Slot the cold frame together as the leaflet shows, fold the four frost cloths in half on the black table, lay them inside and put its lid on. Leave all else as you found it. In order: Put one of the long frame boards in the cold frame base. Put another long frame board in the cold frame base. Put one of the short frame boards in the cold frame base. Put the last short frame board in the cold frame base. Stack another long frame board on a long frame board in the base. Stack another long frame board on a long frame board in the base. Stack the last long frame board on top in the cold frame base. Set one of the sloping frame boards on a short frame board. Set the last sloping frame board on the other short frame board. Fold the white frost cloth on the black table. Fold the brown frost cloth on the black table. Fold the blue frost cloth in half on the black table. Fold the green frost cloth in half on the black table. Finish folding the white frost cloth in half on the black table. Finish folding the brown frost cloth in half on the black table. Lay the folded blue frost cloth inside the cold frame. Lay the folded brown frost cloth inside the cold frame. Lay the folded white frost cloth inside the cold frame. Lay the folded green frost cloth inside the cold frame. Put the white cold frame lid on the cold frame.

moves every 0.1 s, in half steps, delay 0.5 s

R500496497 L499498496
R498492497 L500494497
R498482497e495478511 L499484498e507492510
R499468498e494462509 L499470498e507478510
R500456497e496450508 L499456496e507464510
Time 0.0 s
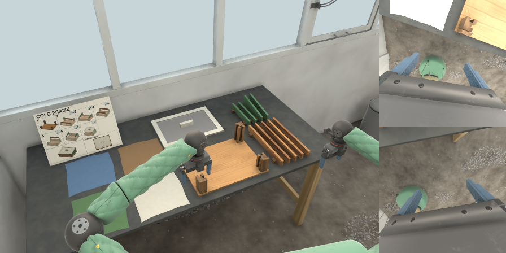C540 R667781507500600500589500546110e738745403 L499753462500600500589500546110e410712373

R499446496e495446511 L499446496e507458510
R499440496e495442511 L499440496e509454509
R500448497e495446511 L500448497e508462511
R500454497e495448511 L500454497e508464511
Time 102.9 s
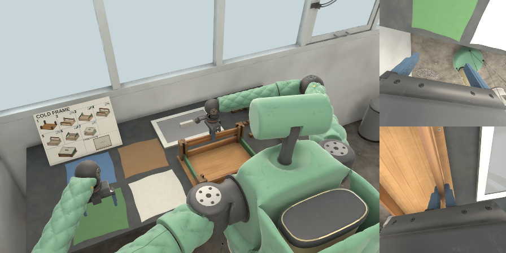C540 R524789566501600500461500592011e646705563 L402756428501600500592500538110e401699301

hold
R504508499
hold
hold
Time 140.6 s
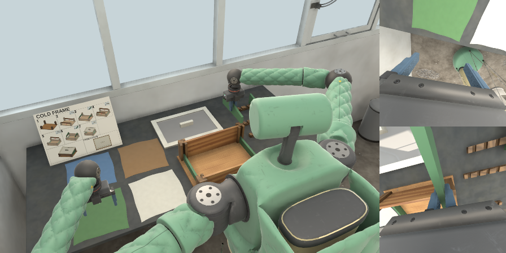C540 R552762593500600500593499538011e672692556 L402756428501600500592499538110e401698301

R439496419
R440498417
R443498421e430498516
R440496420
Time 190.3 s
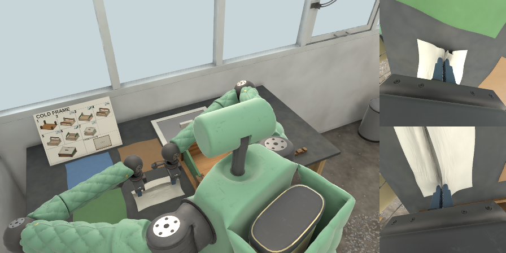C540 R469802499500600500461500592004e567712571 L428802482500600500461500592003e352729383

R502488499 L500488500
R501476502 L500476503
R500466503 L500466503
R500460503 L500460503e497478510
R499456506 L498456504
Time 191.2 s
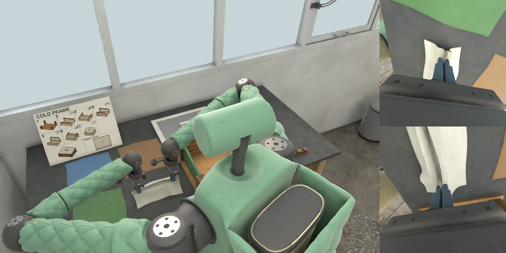C540 R469797500500600500461500592004e568709571 L428797483500600500461500592003e352725384

R490470524 L489468525
R488472528 L487474529
R488474528 L487476529
R490480524 L489480523
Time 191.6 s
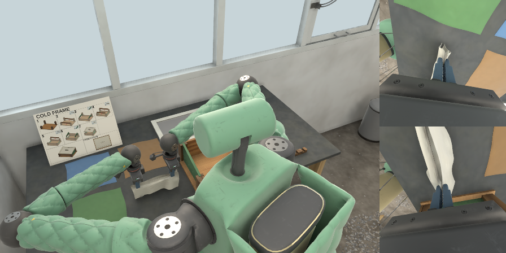C540 R468788502500600500461500592004e569704572 L427788484500600500461500592003e351721385

R493484517 L492484516
R496490508 L496488508
L498494501
hold
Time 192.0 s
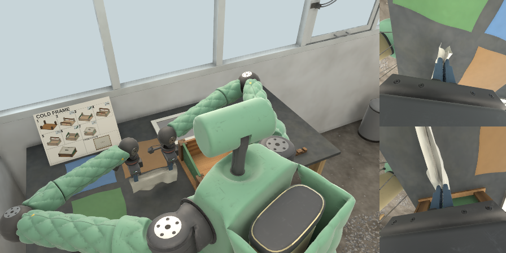C540 R466782508500600500461500592004e571700572 L425783490500600500461500592003e352718388

hold
hold
hold
hold
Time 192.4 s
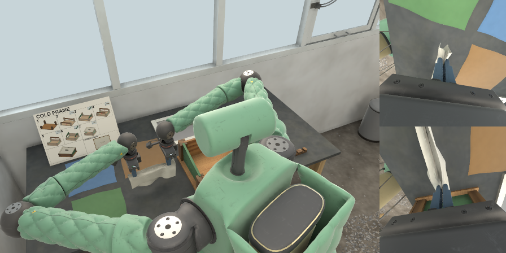C540 R465780511500600500461500592004e572699572 L423780493500600500461500592003e352717390

hold
hold
hold
hold
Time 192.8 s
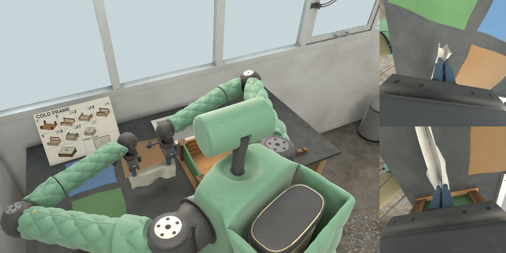C540 R464780511500600500461500592004e572700572 L423780493500600500461500592003e352717390

hold
hold
hold
hold
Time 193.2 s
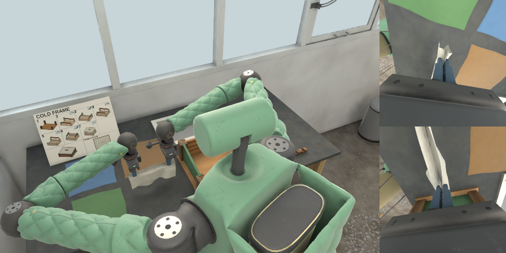C540 R464780511500600500461500592004e572700572 L423780493500600500461500592003e352717390

hold
R496508495 L494508495
R490520493 L489520491
R486532488 L485532486
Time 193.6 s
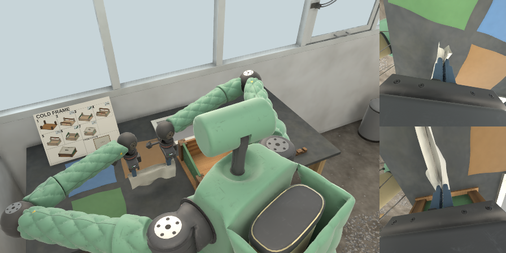C540 R464780511500600500461500592004e572700572 L423780493500600500461500592003e352717390

R485536483503500500500 L485536483501500502500
R494534477507500503500 L492534476505500504500
R503528470510500503500e469512498 L502526469511500505500
R513522463514500505500 L511520465514500505500
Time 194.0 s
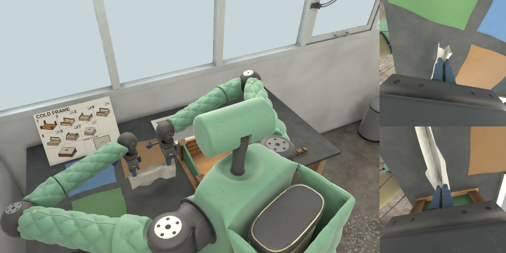C540 R464781511500600500461500592004e570701572 L422782493500600500461500592003e352718389

R516516461515500507500 L515516462515500507500
R519518462515500507500 L516518461515500507500
R516518464514500505500 L517518463514500505500
R516518464514500505500 L517518465513500508500
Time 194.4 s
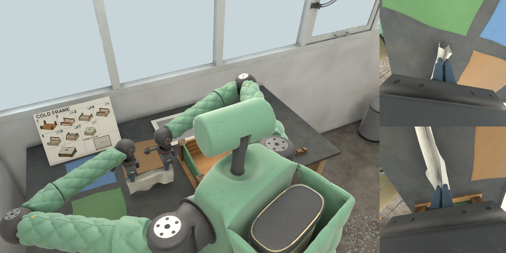C540 R461789507499600502461497592004e565704571 L420789490499600502461497592003e351721383

R517520465515500507500 L517520465515500507500
R517522465515500507500 L515520467515500507500e499516468
R515522467515500507500 L514522465515500507500e499514468
R515520467516500505500 L515520467515500507500e502520469
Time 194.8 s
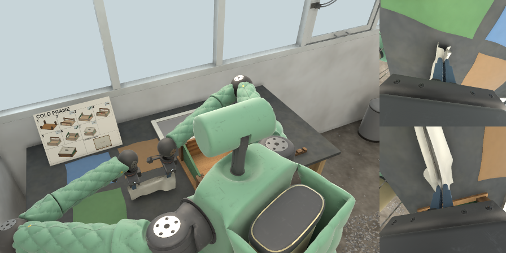C540 R464793500494599512461486591004e560707571 L423793482495599513461486591003e350725375

R516520471516500505500 L515520469515500507500e504526468
R516520471515500507500 L513520471515500507500e505524469
R514518472515500507500 L514520472515500507500
R513516473514500505500e460520489 L511514475515500507500
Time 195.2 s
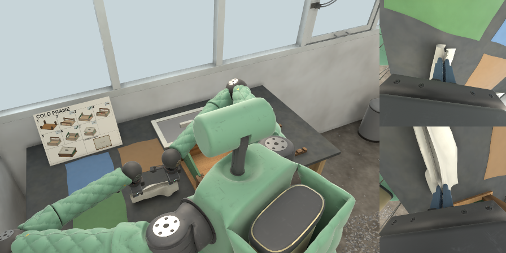C540 R467798493490597522462475589004e553712570 L426798475490597523462475589003e350728368

R512514476514500505500 L511514477513500508500
R512512479514500505500 L512512479512500506500
R513512481514500505500 L512510479512500506500
R510508483511500505500 L509508481511500505500
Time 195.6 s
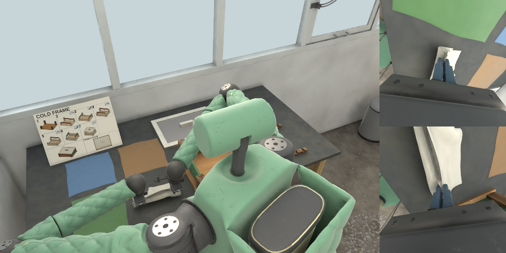C540 R470802486486593533463464586004e545718568 L429803469486593533463464586003e350733361

R509506486508500504500 L509506486508500504500
R506502491 L507502493505500504500
L503498498
hold
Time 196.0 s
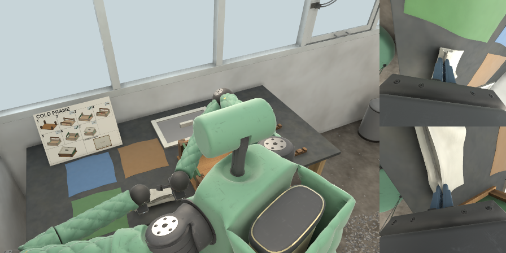C540 R472805482483590541465456582004e538721566 L430805465483590540465456583003e351736356

hold
hold
hold
R503500500500500500518 L502496499500500500518
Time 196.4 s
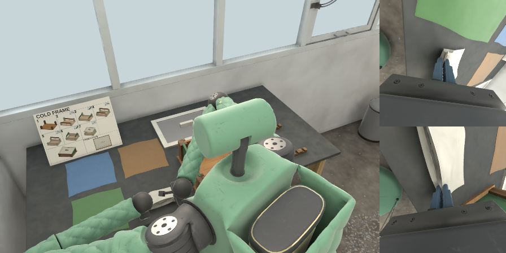C540 R473806479480587546466450580004e533725563 L432807462480587546466450580003e352739352

R504498502500500500521 L502494499500500500521
R504490499 L503486498
R505480496500500500521 L506478495500500500506
R506468491499500498500 L507468493
R506460491496500498500e502472506 L507462490496500498500
R504462492490500497500 L506462491490500497500
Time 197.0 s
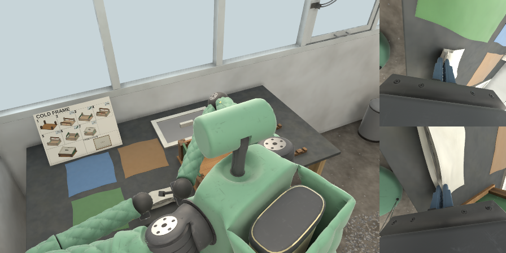C540 R473807479480587546466450580004e533725564 L431807462480587546466450580011e352738352

R505466496485500493500 L504466495484500495500
R504472499481500491500 L503472500480500492500e488462528
R501476502479500491503 L502476503479500491503e491466529
R501480502479500491500 L502478503479500491500e493472527
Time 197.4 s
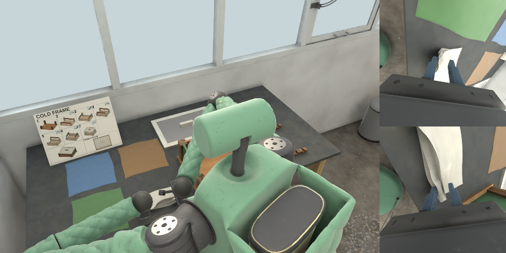C540 R474802478481587545465451580028e533722564 L432802461481587546466450580028e351736352

R501480502479500491500 L503480500479500491500
R501478502480500492500 L502478499479500491500
R501478502480500492500 L501478502479500491500
R501478502479500491500 L501478502479500491500
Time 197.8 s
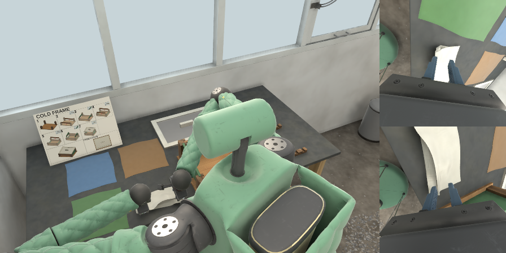C540 R474796477485592535463462585028e539717567 L432796460485592535464461585028e350729356

R503478500479500491500 L501478502479500491500
R503478500480500490500 L501478502480500492500
R502480499481500491500 L503480500483500493500
R500484500485502493500 L503482500485500493500
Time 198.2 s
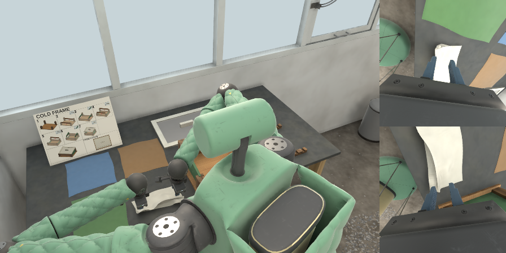C540 R474792478491597521461477589031e548714569 L432792460491597521462477590031e349725361

R500490500490500497500 L503488500489500495500
R502494499 L502492499
hold
hold
